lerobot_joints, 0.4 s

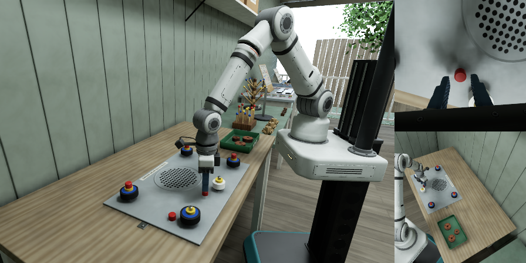R joints -32 42 103 -1 35 33, 513 287 41, 0 -1 -100, 0 -100 1, 34. Torso joints 555. Base. Camera 525 928 448, 3 -95 -32, -100 -3 2
{"j1.pos": -32.4, "j2.pos": 42.3, "j3.pos": 103.2, "j4.pos": -0.6, "j5.pos": 35.0, "j6.pos": 33.0, "grip.pos": 31, "t1.pos": 554.8, "forward.pos": 0.0, "left.pos": 0.0, "turn_left.pos": 0.0}

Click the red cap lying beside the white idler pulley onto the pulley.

{"j1.pos": -32.4, "j2.pos": 43.7, "j3.pos": 103.0, "j4.pos": -0.4, "j5.pos": 33.8, "j6.pos": 32.8, "grip.pos": 31, "t1.pos": 554.7, "forward.pos": 0.1, "left.pos": 0.0, "turn_left.pos": 0.0}
